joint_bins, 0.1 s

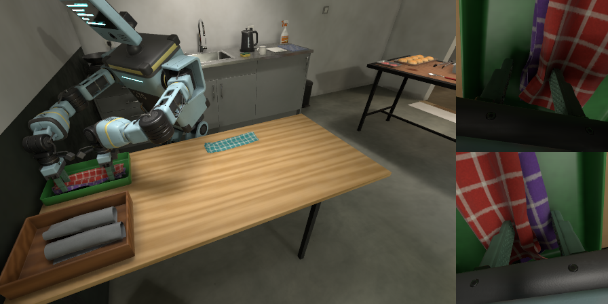R joints 102 -5 -88 38 -96 77 -104, 621 21 31, 2 11 -99, 55 83 10, 48. L joints 105 31 -100 107 -108 81 46, 466 126 29, 9 6 -99, -54 -84 -10, 48. Torso joints 426. Base. Camera 756 1015 681, -65 -49 -59, -58 81 -4

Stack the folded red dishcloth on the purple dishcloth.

129 129 128 129 128 129 129 112 129 128 129 128 129 129 128 111 128 128 128 128
